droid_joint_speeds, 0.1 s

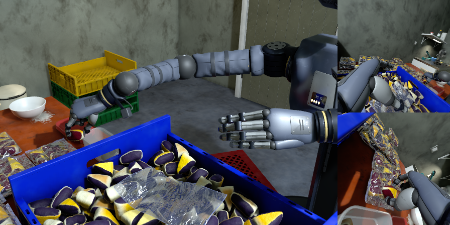R joints 78 52 -70 71 33 -64 35, 717 -496 827, 15 -41 -90, 93 -24 26, 7, tips 21 34 125, 21 77 126, 5 35 74, -9 33 67, -19 35 61. L joints 51 18 -16 106 -118 66 -135, 588 30 1013, 7 -88 -47, -92 13 -37, 96, tips 15 12 123, 21 -106 124, 4 -106 125, -13 -107 122, -28 -104 102. Torso joints 485. Camera 1107 398 1352, -58 -68 -44, -75 66 -1

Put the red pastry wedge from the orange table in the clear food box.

[0.01, -0.01, 0.07, 0.08, -0.09, -0.57, 0.49, 0.96, 0.000, 0.000, 0.000, 0.000, 0.000, 0.000, 0.000, 0.000, 0.000, 0.000, 0.000, 0.000, 0.000, 0.000, 0.000, 0.00, 0.00, 0.00, 0.00, 0.00, 0.00, 0.00, 0.00, 0.000, 0.000, 0.000, 0.000, 0.000, 0.000, 0.000, 0.000, 0.000, 0.000, 0.000, 0.000, 0.000, 0.000, 0.000, 0.000]
